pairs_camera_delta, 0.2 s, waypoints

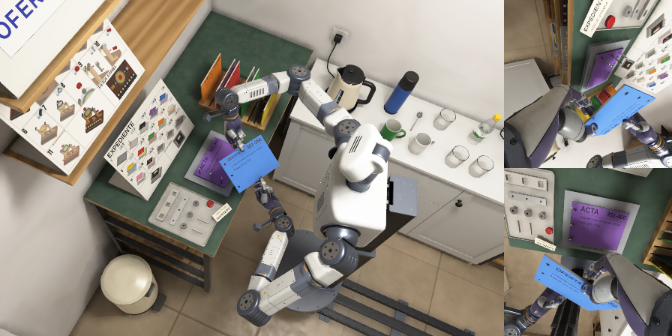R -44 -73 1695, 51 86 10, -35 10 93, 0, tips 15 41 123, 23 54 125, 6 54 125, -10 43 56, -22 42 51. L 30 51 1705, -24 -97 5, 32 -13 -94, 23, tips 15 -26 124, 24 -63 126, 7 -66 125, -10 -40 66, -21 -39 60. Camera 1703, 10 -45 -89

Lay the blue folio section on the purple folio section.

R: position x=+0 y=+0 z=+0 rotation rx=-0.3 ry=-0.1 rz=+0.0 thumb thumb_x=+5 thumb_y=+39 thumb_z=-23 index index_x=-4 index_y=-22 index_z=-11 middle middle_x=-2 middle_y=-20 middle_z=-12 ring ring_x=+0 ring_y=+0 ring_z=+0 little little_x=+0 little_y=+0 little_z=+0 | L: position x=-3 y=-11 z=+1 rotation rx=-0.2 ry=-0.6 rz=+0.3 grip=-15 thumb thumb_x=+0 thumb_y=-7 thumb_z=+0 index index_x=+0 index_y=+10 index_z=+0 middle middle_x=+0 middle_y=+8 middle_z=+0 ring ring_x=+0 ring_y=-1 ring_z=-1 little little_x=+0 little_y=+0 little_z=+0
